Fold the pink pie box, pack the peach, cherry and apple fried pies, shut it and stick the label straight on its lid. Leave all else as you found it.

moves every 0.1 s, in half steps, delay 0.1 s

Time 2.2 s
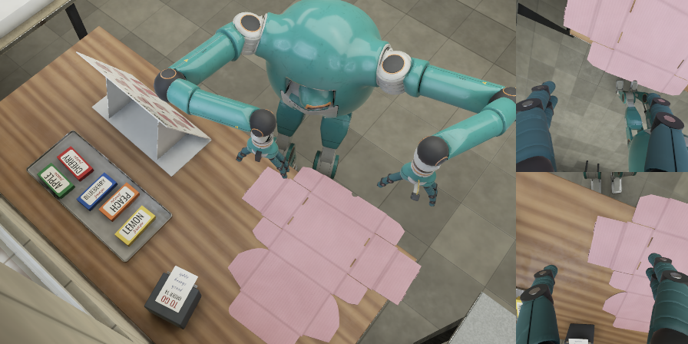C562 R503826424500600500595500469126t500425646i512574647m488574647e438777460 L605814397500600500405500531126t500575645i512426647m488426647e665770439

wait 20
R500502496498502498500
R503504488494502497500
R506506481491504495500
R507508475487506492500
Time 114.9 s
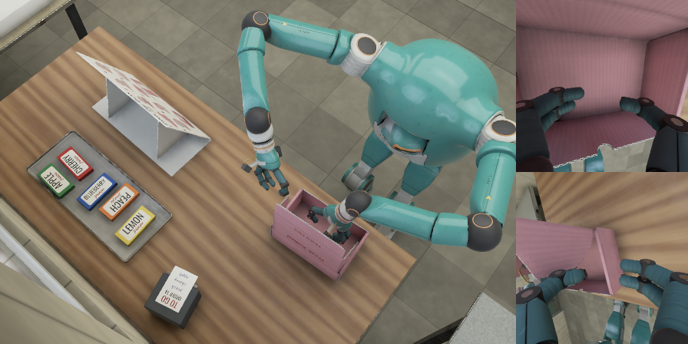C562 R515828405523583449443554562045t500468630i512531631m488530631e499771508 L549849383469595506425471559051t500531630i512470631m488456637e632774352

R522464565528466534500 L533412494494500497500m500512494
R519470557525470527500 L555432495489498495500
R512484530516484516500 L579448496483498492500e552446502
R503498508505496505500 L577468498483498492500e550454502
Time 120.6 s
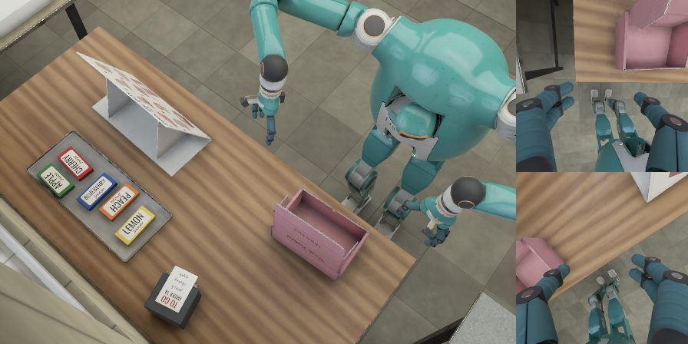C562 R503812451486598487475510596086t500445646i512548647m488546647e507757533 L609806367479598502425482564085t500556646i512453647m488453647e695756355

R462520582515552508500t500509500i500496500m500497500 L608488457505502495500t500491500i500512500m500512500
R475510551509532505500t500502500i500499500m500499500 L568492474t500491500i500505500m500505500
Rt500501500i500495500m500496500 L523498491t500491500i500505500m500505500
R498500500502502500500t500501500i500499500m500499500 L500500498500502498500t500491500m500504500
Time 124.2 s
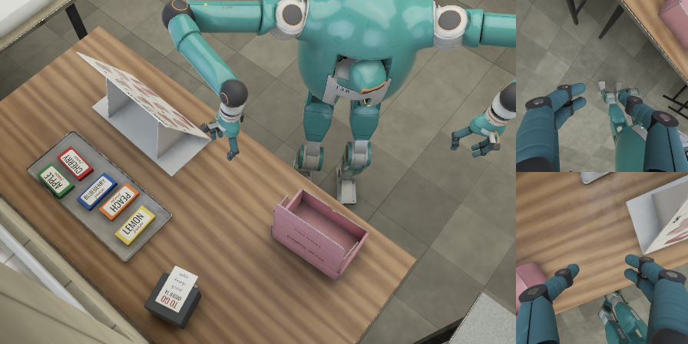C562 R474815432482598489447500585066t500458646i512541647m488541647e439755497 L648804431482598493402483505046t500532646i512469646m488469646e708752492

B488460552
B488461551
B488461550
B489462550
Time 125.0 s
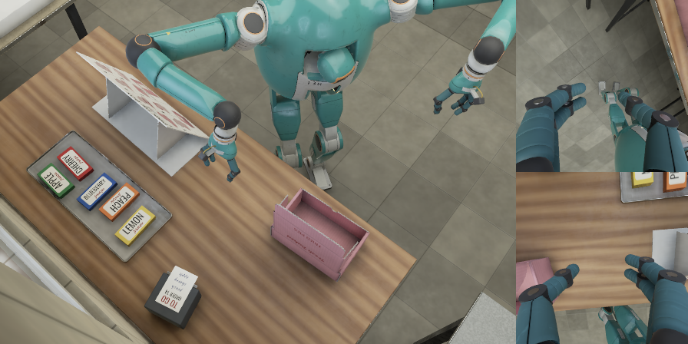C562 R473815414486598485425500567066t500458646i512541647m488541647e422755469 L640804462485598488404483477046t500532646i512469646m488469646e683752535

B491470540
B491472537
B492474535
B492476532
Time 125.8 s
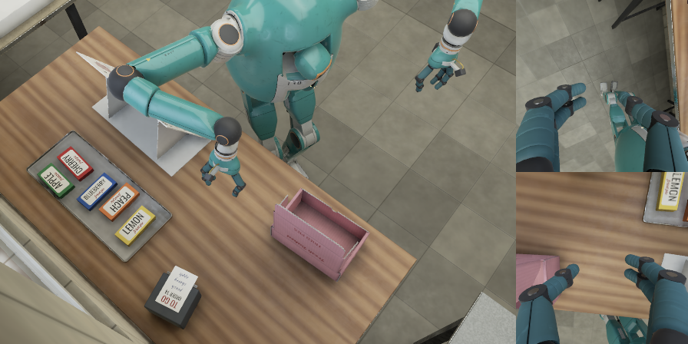C562 R476815401490598482413500549066t500458646i512541647m488541647e414755444 L629804483488598486411483457046t500532646i512469646m488469646e656752563

B496488516
B497491513
B497493510
B498495506
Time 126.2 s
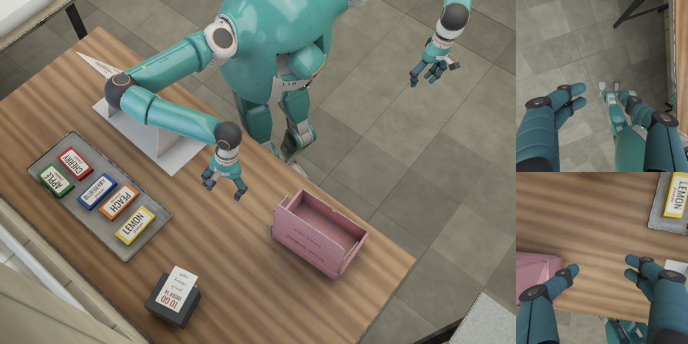C562 R477815398491598481411500545066t500458646i512541647m488541647e413755438 L625804488489598485413483453046t500532646i512469646m488469646e649752569

hold
L500500500
hold
hold
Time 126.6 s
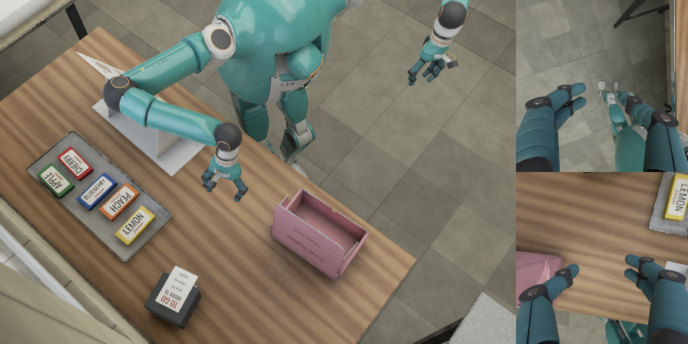C562 R477815397491598481410500544066t500458646i512541647m488541647e413755436 L624804489489598485414483452046t500532646i512469646m488469646e647752570

hold
hold
hold
hold
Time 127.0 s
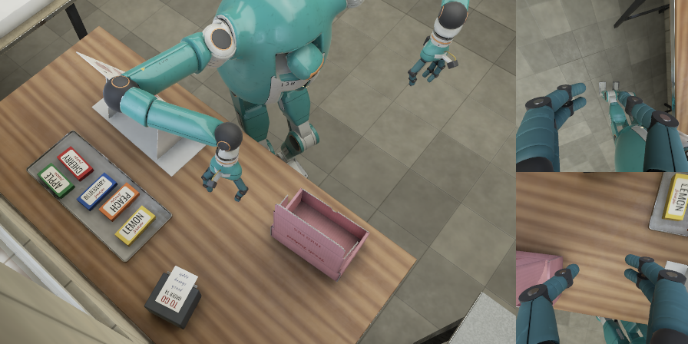C562 R477815397491598481410500544066t500458646i512541647m488541647e413755437 L625804489489598485414483452046t500532646i512469646m488469646e647752570

R452508496500504500500
R404516490500508500500
R384518490500512500500
R386518490500512500500
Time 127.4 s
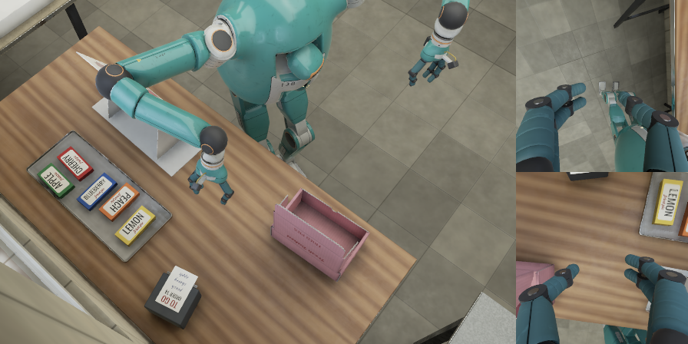C562 R461818396490598482413500549066t500458646i512541647m488541647e406749447 L624804489489598485414483452046t500532646i512469646m488469646e647752570

R388520490500510500500
R390520492500510500500
R390518496498510502500
R391518503498508502500e488476549
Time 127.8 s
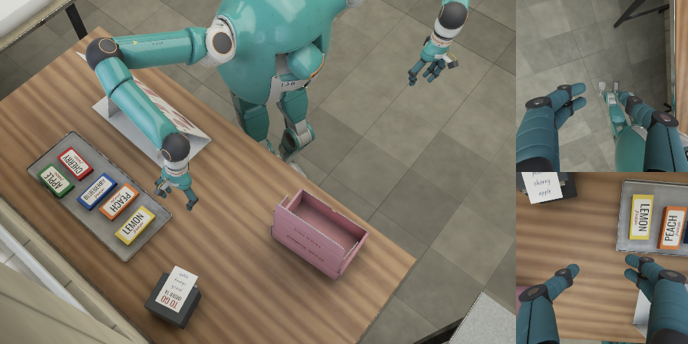C562 R440822394489598483416500555066t500458646i512541647m488541647e402743457 L625804489489598485414483452046t500532646i512469646m488469646e647752570

R396518511500508500500
R401516518500506500500
R404518528500504502500
R405518535500504500500
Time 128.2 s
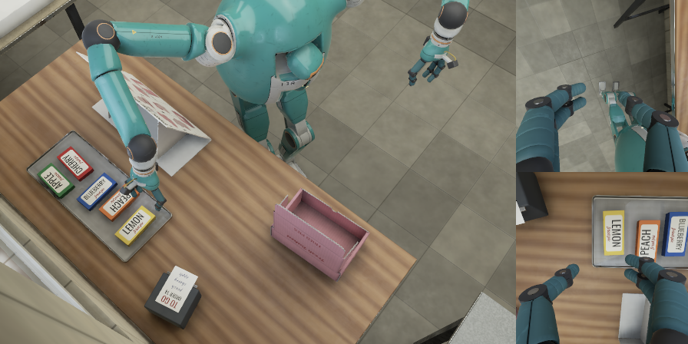C562 R418826396488598483419500559066t500458646i512541647m488541647e400738467 L625804489489598485414483452046t500532646i512469646m488469646e647751570

R408518539500504500500
R410518543e497490540
R410518545500502502500e495494538
R416516542500502500500e496496530
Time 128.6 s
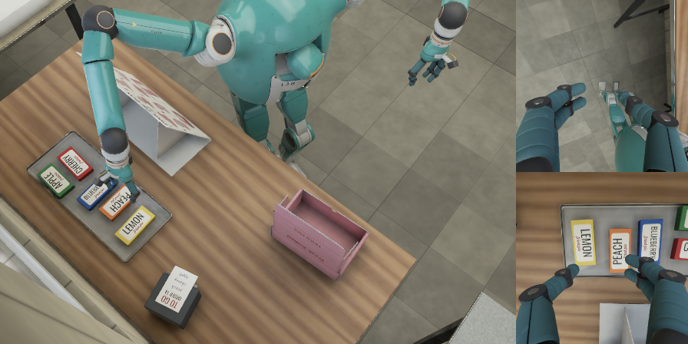C562 R398830404488598483421500561066t500458646i512541647m488541647e399734476 L625804489489598485414483452046t500532646i512469646m488469646e647751570

R446508528500502500500e498498518
R483504510
hold
hold
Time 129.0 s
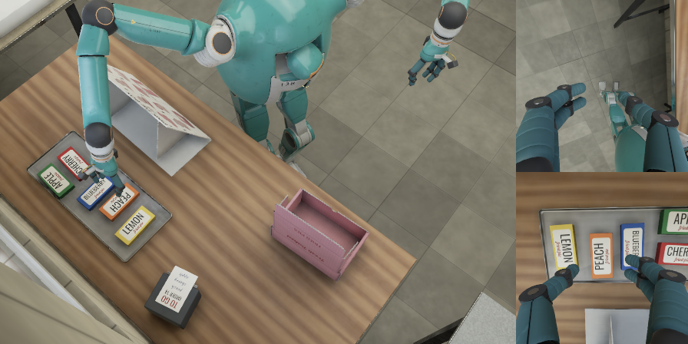C562 R388832409488598483421500562066t500458646i512541647m488541647e399733481 L624804489489598485414483452046t500532646i512469646m488469646e647752570

hold
hold
R500536498
R502572498500502500500
R502586496
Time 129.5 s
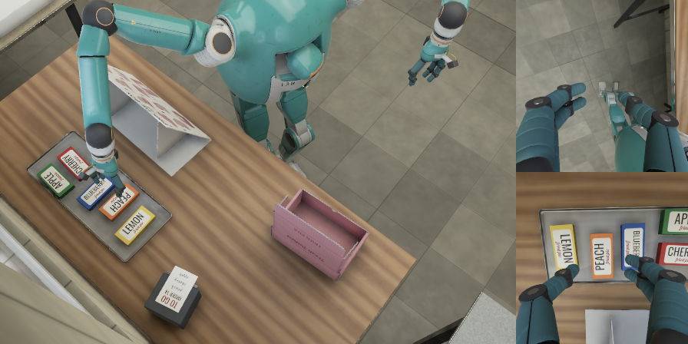C562 R388835409487598483421500562066t500458646i512541647m488541647e399734479 L625804489489598485414483452046t500532646i512469646m488469646e647751570

R502578498500502500500
R502568500
R500554500
R500548500
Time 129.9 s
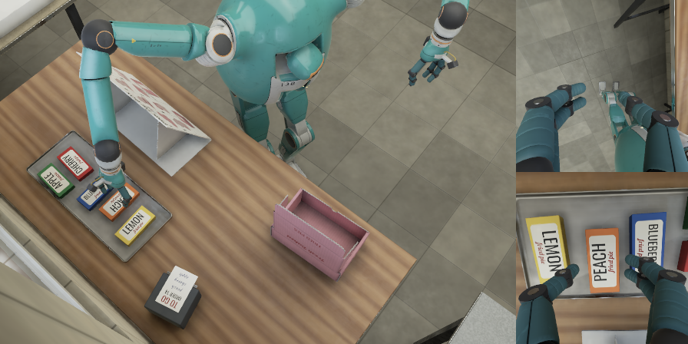C562 R389852408488598484422500563066t500458646i512541647m488541647e399739468 L624804489489598485414483452046t500532646i512469646m488469646e647752570

R500544500
R500526500500500502500
R500508500
R500500500
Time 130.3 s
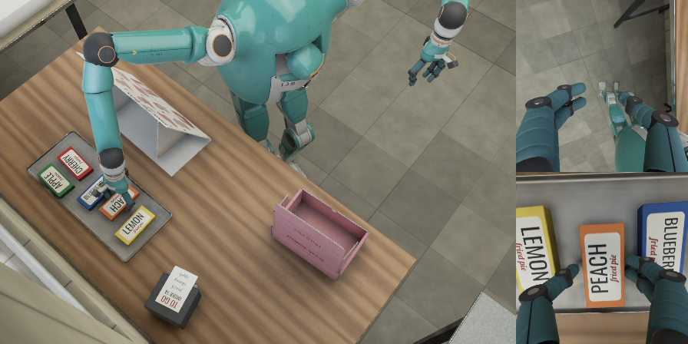C562 R389861408487598484422500563066t500458646i512541647m488541647e399743462 L625804488489598485414483452046t500532646i512469646m488469646e647752570

hold
Rt500504500i500496500m500496500
R500502500t500505500i500495500m500495500
R500506500i500495500m500495500
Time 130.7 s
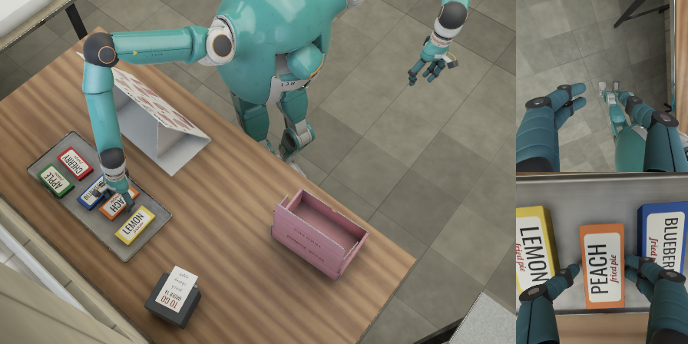C562 R389861408487598484422500563063t500459646i512540647m488540647e399743462 L625804489489598485414483452046t500532646i512469646m488469646e647752570

Rt500505500i500495500m500495500
Ri500498500m500498500
Rt500510498i500494499m500493499
R502496498t500516496i500489498m500488498
R500462498t500517496i500487498m500487498
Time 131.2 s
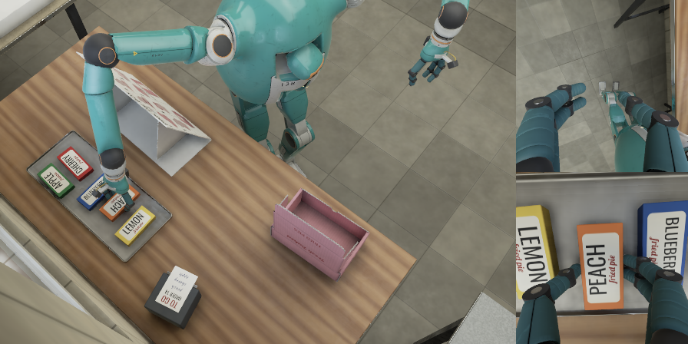C562 R389861408487598484422500563056t500463646i512537647m488537647e399744462 L625804489489598485414483452046t500532646i512469646m488469646e647752570

R500426500t500517496i500485497m500485497e496468550
R504410500e494466562
R512414498m500485498
R528426489i500486498m500486498
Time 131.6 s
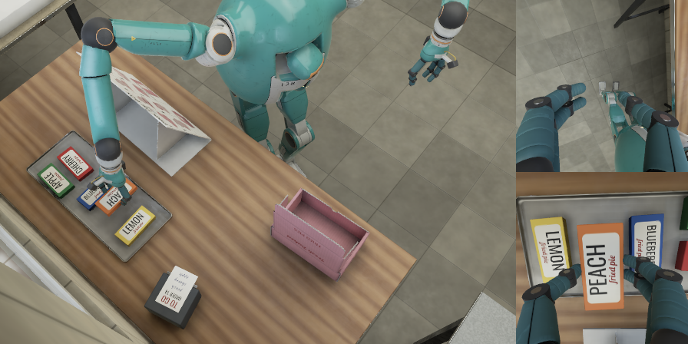C562 R390846408486598483422500563055t500464645i512536646m488536646e399738470 L625804489489598485414483452046t500532646i512469646m488469646e647751570

R547440482500498498500
R576456471
R599472464500498500500
R614484462500496500500
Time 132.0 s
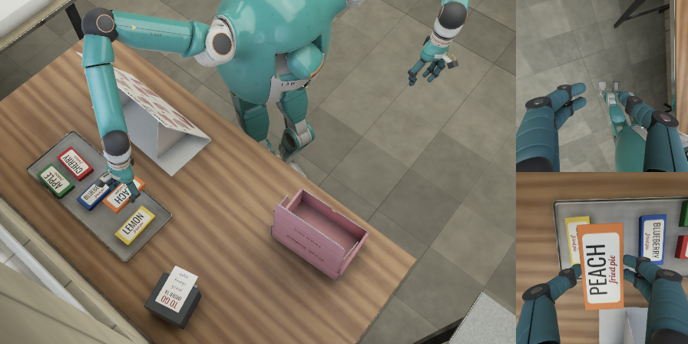C562 R403834403487598483422500562055t500464645i512536646m488536646e399735475 L624804489489598485414483452046t500532646i512469646m488469646e647751570

R618488462500496500500
R622490473500496500500t500515497i500487498m500487498e500532450
R625494485
R627498498500498498500
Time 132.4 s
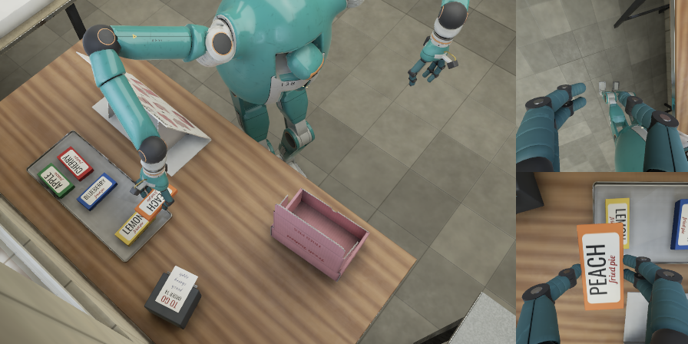C562 R428831397487598483420500560055t500464645i512536646m488536646e400739465 L625804489489598485414483452046t500532646i512469646m488469646e647751570

R628502510
R630504520
R630506526
R631506529
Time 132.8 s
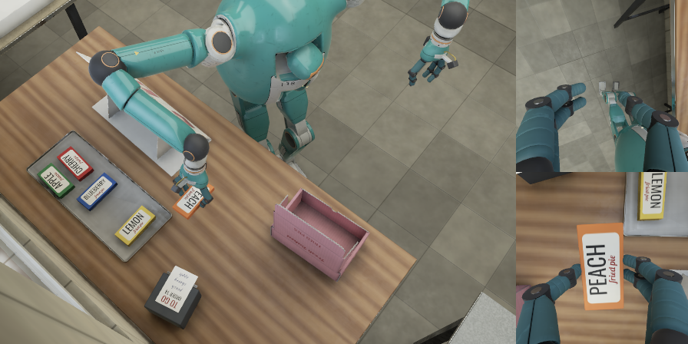C562 R456832401487598483419500559055t500464645i512536646m488536646e404748451 L625804489489598485414483452046t500532646i512469646m488469646e647751570

R631504529
R631506530e574558408
R629506528
R631504530
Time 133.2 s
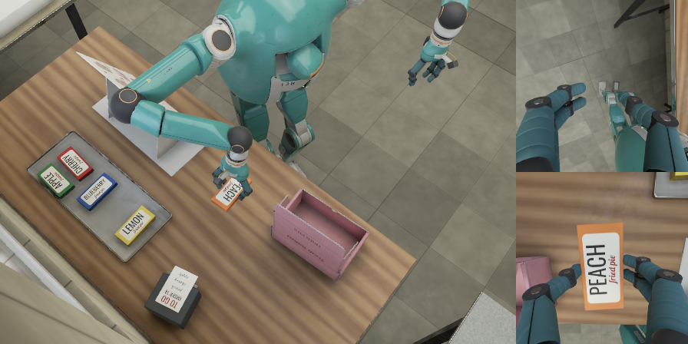C562 R488833409487598483419500559055t500464645i512536646m488536646e422764427 L624804489489598485414483452046t500532646i512469646m488469646e647752570

R629504528
R628506524
R627506518
R620506493e621522469
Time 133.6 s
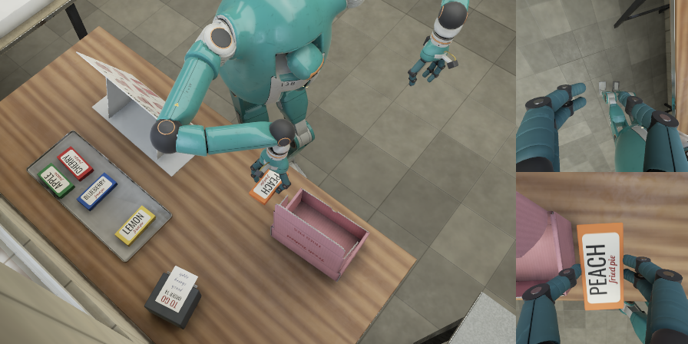C562 R515834414487598483419500559055t500464645i512536646m488536646e448774414 L625804489489598485414483452046t500532646i512469646m488469646e647752570

R611504465
R606502441
R600504428
R596504421
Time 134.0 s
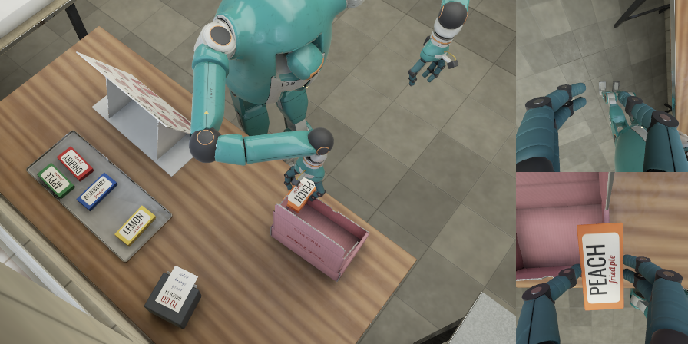C562 R536835405487598484419499559055t500464645i512536646m488536646e466776412 L625804489489598485414483452046t500532646i512469646m488469646e647752570

R593504417498500498500
R569504412
R540506408
R511512409
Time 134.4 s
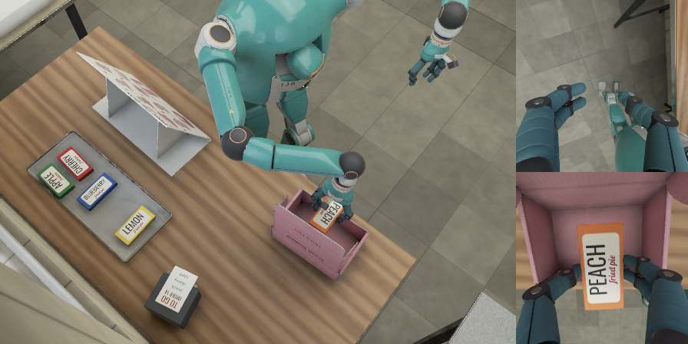C562 R554836388487598484420499560055t500464645i512536646m488536646e487777414 L625804489489598485414483452046t500532646i512469646m488469646e647752570

R494524417
R491550444
R493578475
R495586491
